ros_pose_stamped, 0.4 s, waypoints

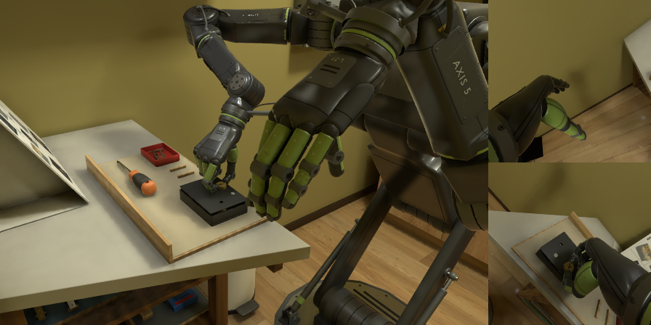R 421 -136 39, 3 0 -100, 95 30 3, 8, tips 18 30 107, 18 61 109, 6 45 63, -10 43 56, -22 42 51. L 558 225 265, 0 0 -100, -100 0 0, 96, tips 15 12 123, 21 -106 124, 4 -106 125, -13 -107 122, -28 -104 102. Base. Camera 833 482 470, -55 -71 -44, -80 60 2
right_pose: {position: {x: 0.4212, y: -0.1357, z: 0.0393}, orientation: {x: 0.592, y: 0.806, z: 0.010, w: 0.014}}
right_gripper: {position: 0.0078}
right_thumb: {thumb_x: 0.0177, thumb_y: 0.0302, thumb_z: 0.1069}
right_index: {index_x: 0.0177, index_y: 0.0614, index_z: 0.1089}
right_middle: {middle_x: 0.0065, middle_y: 0.0446, middle_z: 0.0629}
right_ring: {ring_x: -0.0103, ring_y: 0.0428, ring_z: 0.0560}
right_little: {little_x: -0.0217, little_y: 0.0416, little_z: 0.0511}
left_pose: {position: {x: 0.5581, y: 0.2252, z: 0.2647}, orientation: {x: 0.707, y: -0.707, z: -0.001, w: 0.001}}
left_gripper: {position: 0.0960}
left_thumb: {thumb_x: 0.0150, thumb_y: 0.0120, thumb_z: 0.1231}
left_index: {index_x: 0.0211, index_y: -0.1056, index_z: 0.1242}
left_middle: {middle_x: 0.0040, middle_y: -0.1062, middle_z: 0.1253}
left_ring: {ring_x: -0.0125, ring_y: -0.1069, ring_z: 0.1215}
left_little: {little_x: -0.0281, little_y: -0.1044, little_z: 0.1022}
base: {forward: 0.0000, left: 0.0000, turn_left: 0.000}

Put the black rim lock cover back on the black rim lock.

right_pose: {position: {x: 0.4212, y: -0.1357, z: 0.0366}, orientation: {x: 0.584, y: 0.811, z: 0.007, w: 0.023}}
right_gripper: {position: 0.0000}
right_thumb: {thumb_x: 0.0202, thumb_y: 0.0503, thumb_z: 0.0959}
right_index: {index_x: 0.0229, index_y: 0.0405, index_z: 0.0940}
right_middle: {middle_x: 0.0065, middle_y: 0.0446, middle_z: 0.0628}
right_ring: {ring_x: -0.0104, ring_y: 0.0430, ring_z: 0.0555}
right_little: {little_x: -0.0211, little_y: 0.0412, little_z: 0.0512}
left_pose: {position: {x: 0.5582, y: 0.2252, z: 0.2646}, orientation: {x: 0.707, y: -0.707, z: -0.001, w: 0.000}}
base: {forward: 0.0000, left: 0.0002, turn_left: 0.000}
